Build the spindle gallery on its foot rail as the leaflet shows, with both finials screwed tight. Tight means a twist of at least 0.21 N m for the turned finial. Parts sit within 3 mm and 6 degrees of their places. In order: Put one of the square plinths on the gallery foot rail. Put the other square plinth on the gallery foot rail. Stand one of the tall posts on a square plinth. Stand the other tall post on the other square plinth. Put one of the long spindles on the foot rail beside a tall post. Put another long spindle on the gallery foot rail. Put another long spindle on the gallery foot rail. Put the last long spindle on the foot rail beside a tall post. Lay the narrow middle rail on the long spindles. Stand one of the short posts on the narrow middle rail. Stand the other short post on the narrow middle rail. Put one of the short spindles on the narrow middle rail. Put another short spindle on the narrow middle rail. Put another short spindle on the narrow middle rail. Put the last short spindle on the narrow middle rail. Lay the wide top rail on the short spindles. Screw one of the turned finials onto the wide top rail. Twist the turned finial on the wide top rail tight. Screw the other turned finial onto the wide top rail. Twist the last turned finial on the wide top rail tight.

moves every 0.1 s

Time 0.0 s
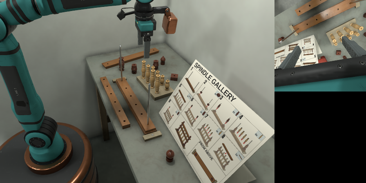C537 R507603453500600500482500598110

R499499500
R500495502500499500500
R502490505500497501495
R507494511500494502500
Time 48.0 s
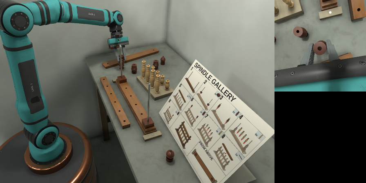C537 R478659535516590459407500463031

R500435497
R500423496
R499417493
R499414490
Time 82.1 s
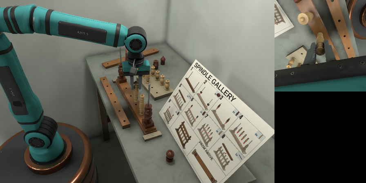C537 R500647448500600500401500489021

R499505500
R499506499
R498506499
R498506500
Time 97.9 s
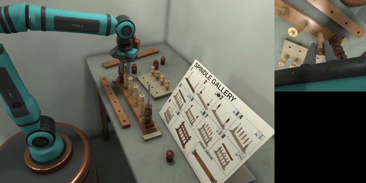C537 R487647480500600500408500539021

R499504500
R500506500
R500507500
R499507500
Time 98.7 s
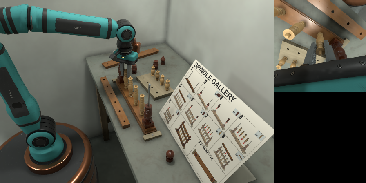C537 R487652480500600500408500539021

R499503500
hold
hold
R499500500500500500518
hold
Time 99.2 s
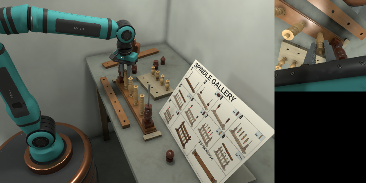C537 R487652480500600500408500539021

hold
hold
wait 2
R499488499
R499475499500500500504
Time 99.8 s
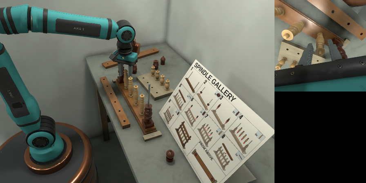C537 R487652480500600500408500539039

R497458497500497500500
R494445494500493500500
R487437487500483500500
R480434479500474500506
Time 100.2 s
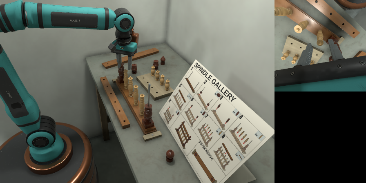C537 R485637478500600500405500532043

R474440473500466500500
R472451470500462500503
R473472472500464500500
R476494475500468500500
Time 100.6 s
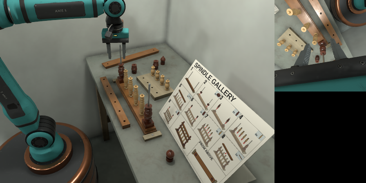C537 R477620470500600501400500494052

R480521480499475500500
R485542484499480500500
R488559488499485500500
R492569492500490500505
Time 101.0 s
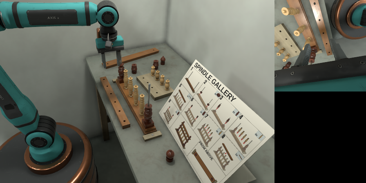C537 R472631464500600500405500469052

R494570495500494500500
R496564497500496500500
R497551498500498500497
R498537499
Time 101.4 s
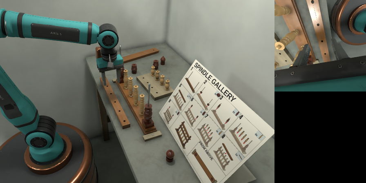C537 R471652463500600500407500463055

R498522499
hold
R499503500
hold
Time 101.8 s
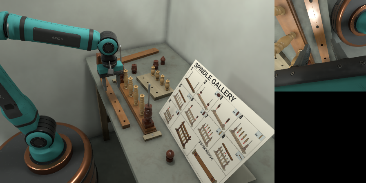C537 R470658462500600500407500463054

hold
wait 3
R499509500
R499519500
R499529500
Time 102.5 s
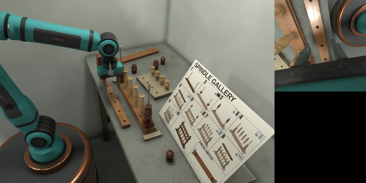C537 R470660462500600500407500463054

R499533500
R499533500
R499532500
R499528500
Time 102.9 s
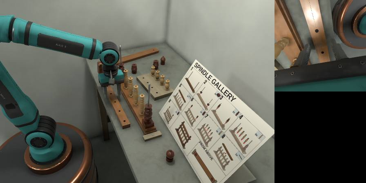C537 R470671463500600500407500463054

R499524500
R499516500
hold
hold
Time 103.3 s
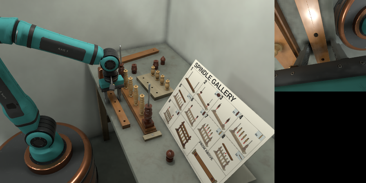C537 R470678463500600500407500463054

hold
R499499500500500500460
R499499500500500500460
R499499500500500500460
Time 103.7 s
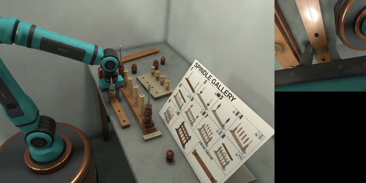C537 R470678463500600500407500463036

hold
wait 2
R500489500
R500478500
R500463500
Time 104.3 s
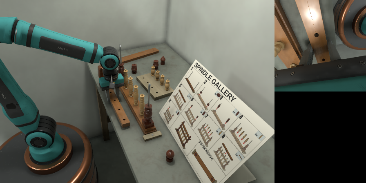C537 R471674463500600500407500463036

R499452500
R499442499
R500434499
R501430499
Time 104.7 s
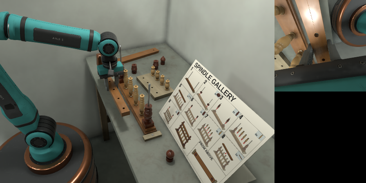C537 R471656462500600500407500463036

R503429499
R504429499
R505429498
R507429498
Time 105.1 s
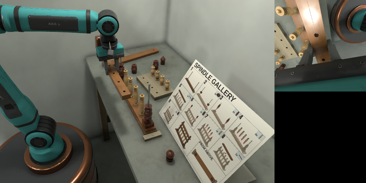C537 R472633462500600500407500463036

R510430497
R514433496
R519440494499500500500
R525453492
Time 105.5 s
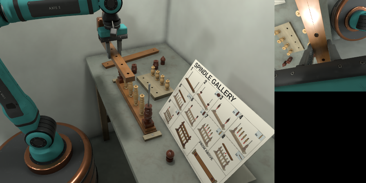C537 R477612461500600500407500463036

R530468491
R536483489
R539494488499500499500
R537502488
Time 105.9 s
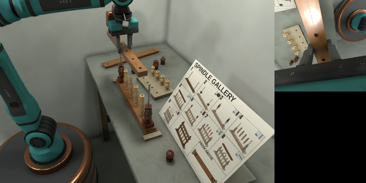C537 R489607457500600499407500463036

R532508490
R521512494
R512514497
R504511498
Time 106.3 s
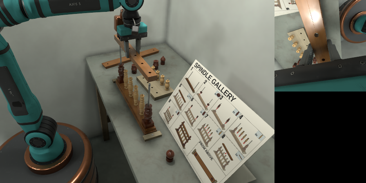C537 R496611455501600499407500463036

hold
hold
R499500500
hold
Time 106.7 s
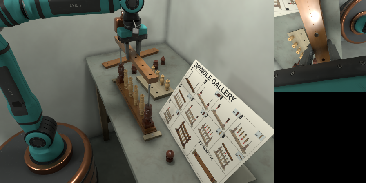C537 R496612455501600499407500463036

hold
hold
hold
R499498501
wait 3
R499500499499500500500
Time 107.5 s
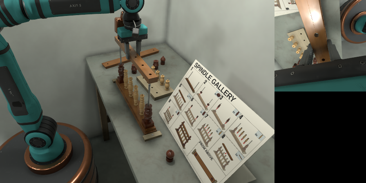C537 R496612456501600499407500463036

R499501499
hold
hold
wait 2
R499501500
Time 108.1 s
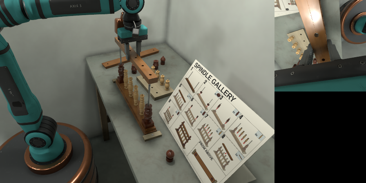C537 R497613455501600498407500463036

R500503499
R500505499
R499505499
R499505500
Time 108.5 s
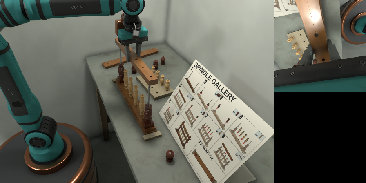C537 R497615455501600498407500463036

R499505500
R499504500
R498503499499501499500
R498503499
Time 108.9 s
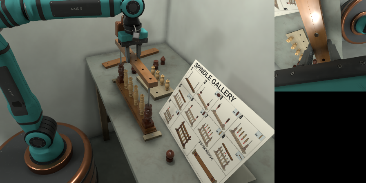C537 R497616455500600499407500463036

R498504499
R499506499
R499506500
R499506500500500500500
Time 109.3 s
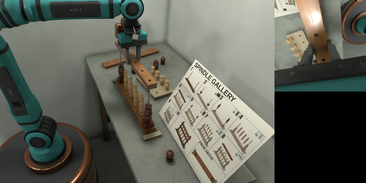C537 R496618455501600498407500464036

R499506500501500500500
R499506499
R499504499
R499502499
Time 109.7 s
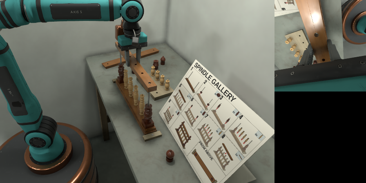C537 R496621455501600499407500464036

hold
R499499499500500501500
hold
hold
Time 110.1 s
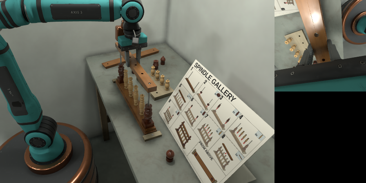C537 R496621455500600498407500464036

hold
R499507499
R499517499
R499529499
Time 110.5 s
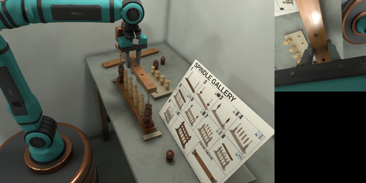C537 R496623455500600499407500464036

R499536499
R499539499500500499500
R499537499499500499500
R499530499
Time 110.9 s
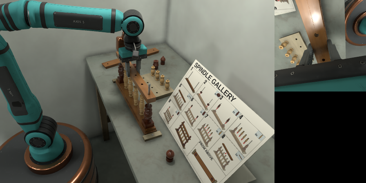C537 R496635455500600499407500464036

R499523499
R499517499
R499513499
R499508499
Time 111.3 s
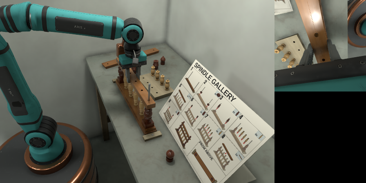C537 R496642455501600498407500464036

hold
hold
hold
R499500499500500500518
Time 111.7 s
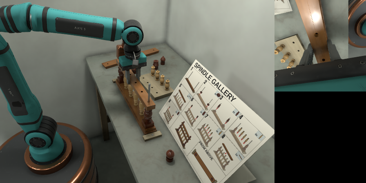C537 R496644455501600498407500464036

hold
hold
hold
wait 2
R500486500
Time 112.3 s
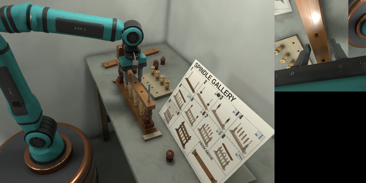C537 R496644455501600498407500464054

R500472502
R500454508
R499445519500500500503
R499448538
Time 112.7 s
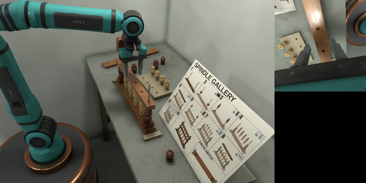C537 R497632457501600498407500464057

R499457557500500500495
R499468572
R499475580
R499480585
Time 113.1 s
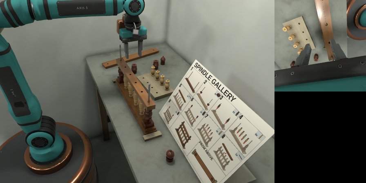C537 R497620477501600498407500464052

R499484586502500500500
R499495587
R499507585502500501503
R499526578
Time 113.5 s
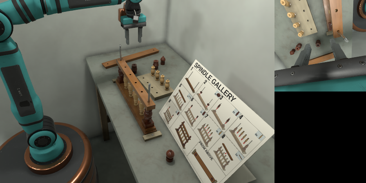C537 R497618505500600499407500464054

R499544569501499500495
R499562554
R498572540
R498577525502500500500
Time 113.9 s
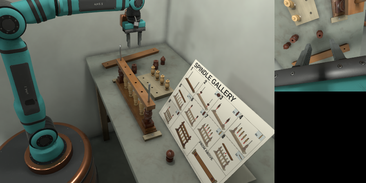C537 R497635524500600498407500463049

R498574515
R499562507
R499546503
R499526501
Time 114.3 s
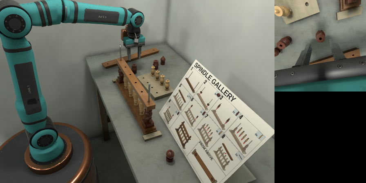C537 R497656528500600500407500464049

R499512500
R499504499500500500500
hold
hold
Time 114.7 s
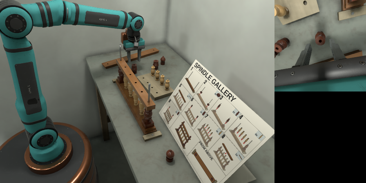C537 R497659528500600500407500464049

hold
hold
hold
hold
R500498498
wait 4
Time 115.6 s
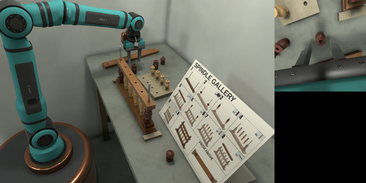C537 R497659528500600500407500464049

R499508500
R499518500
R499526500
R499529499
